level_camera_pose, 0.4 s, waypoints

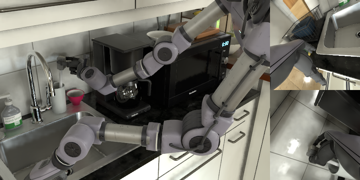R -323 467 1262, -96 -9 26, 24 16 96, 19, tips 15 23 124, 22 68 125, 5 45 64, -12 43 56, -28 40 51. L -249 651 666, 0 100 0, 99 0 -15, 96, tips 15 12 123, 26 -105 124, 5 -106 125, -16 -106 122, -40 -102 103. Base. Camera 725, 0 43 90, 100 0 0
R419617566404491526524516596019t500500500i500500500m500500500r500500500l500500500 L438663416500600500599500485096t500500500i500500500m500500500r500500500l500500500 B500500500

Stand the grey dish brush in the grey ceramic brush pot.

R419617566404491526524516596030t500492500i501509500m500499505r500498504l500499504
